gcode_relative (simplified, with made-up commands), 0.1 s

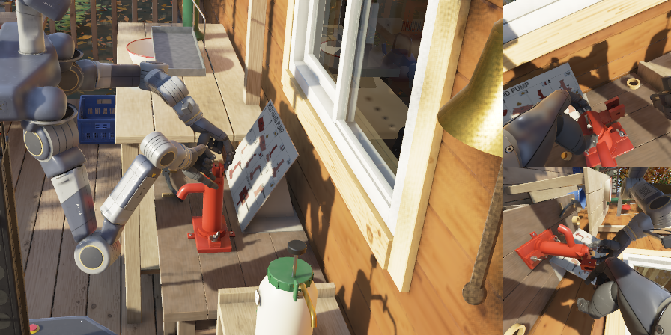R 477 -188 272, 74 -2 -67, 2 100 0, 16, tips 15 25 124, 15 69 125, 6 43 74, -10 40 66, -21 39 60. L 504 -38 241, -1 -30 -95, -100 -1 1, 46, tips 14 -19 124, 24 -79 126, 5 -80 125, -10 -43 56, -22 -42 51. Base. Camera 243 -1718 1132, 19 86 -47, 98 -18 6

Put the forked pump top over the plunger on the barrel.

T1 G91 G1 X0.0 Y0.0 Z0.0 A0.0 B0.0 C0.0 S16.6
T2 G91 G1 X0.0 Y0.0 Z-5.8 A-0.3 B0.4 C0.0 S30.8
